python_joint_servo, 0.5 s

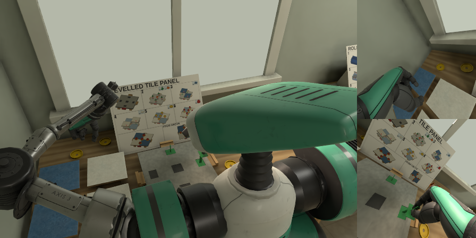R joints 89 42 -85 131 -132 97 -86, 419 -66 115, 0 0 -100, 99 -15 -1, 0, tips 15 40 125, 16 53 126, 6 44 67, -10 41 59, -21 41 53. L joints 132 61 -116 109 70 -99 104, 507 341 217, 1 1 -100, -47 -88 -1, 15, tips 15 -26 124, 15 -68 125, 6 -44 74, -10 -40 66, -21 -39 59. Torso joints 247. Base. Camera -228 250 798, 76 -25 -60, -32 -95 0
right.servo_j([1.550, 0.727, -1.491, 2.294, -2.301, 1.699, -1.497])
right.gripper.move(0.000)
right.move_thumb(0.015, 0.040, 0.125)
right.move_index(0.016, 0.053, 0.126)
right.move_middle(0.006, 0.044, 0.067)
right.move_ring(-0.010, 0.041, 0.059)
right.move_little(-0.021, 0.041, 0.053)
left.servo_j([2.297, 1.061, -2.032, 1.907, 1.228, -1.729, 1.817])
left.gripper.move(0.015)
left.move_thumb(0.015, -0.026, 0.124)
left.move_index(0.015, -0.068, 0.125)
left.move_middle(0.006, -0.044, 0.074)
left.move_ring(-0.010, -0.040, 0.066)
left.move_little(-0.021, -0.039, 0.059)
torso.move(0.247)
base.move(0.000, 0.000, 0.000)

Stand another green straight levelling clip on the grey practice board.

right.servo_j([1.556, 0.289, -1.535, 2.006, -2.331, 1.724, -1.441])
right.move_thumb(0.016, 0.047, 0.123)
right.move_index(0.018, 0.045, 0.124)
right.move_middle(0.007, 0.044, 0.067)
